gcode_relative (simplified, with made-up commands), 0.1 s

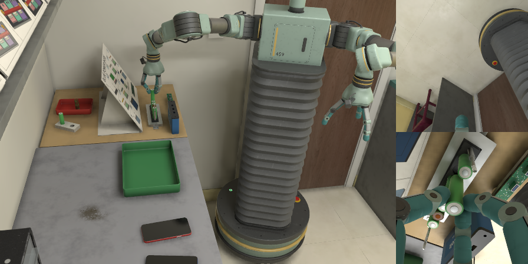R 184 -588 119, 1 0 -100, -35 94 0, 10, tips 0 -22 148, 6 5 146, -7 5 146. L 534 198 258, 0 0 -100, 0 -100 0, 142, tips 0 82 147, 71 -41 147, -71 -41 147. Base. Camera 1718 -140 929, -83 -13 -54, -17 98 3

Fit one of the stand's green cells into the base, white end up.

T1 G91 G1 X0.1 Y0.7 Z-8.5 A0.0 B0.0 C0.0 S0.0
